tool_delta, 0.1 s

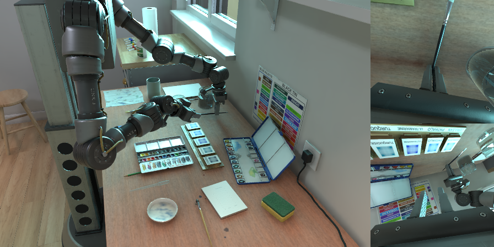R 40 615 1062, 61 52 60, -63 -14 76, 26. L 163 757 1320, 0 100 0, -13 0 99, 4. Base. Camera 786, 0 53 85, 100 0 0

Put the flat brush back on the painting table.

R500500499500500500500 L500501515500500499496 B500500500
